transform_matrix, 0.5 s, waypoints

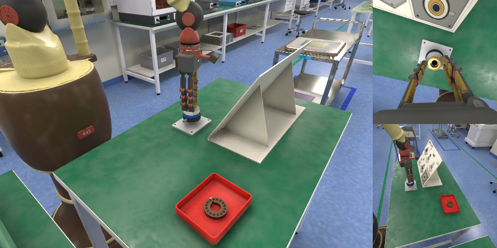R 456 283 97, 0 0 -100, 28 -96 0, 50. Camera 908 -298 486, -53 65 -55, 78 62 -3
matrix: 0.959 0.283 0.000 0.456 0.283 -0.959 0.000 0.283 0.000 0.000 -1.000 0.097; gripper: 0.050

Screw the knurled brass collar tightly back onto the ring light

matrix: 0.959 0.285 -0.001 0.456 0.285 -0.959 0.001 0.283 -0.001 -0.001 -1.000 0.098; gripper: 0.027
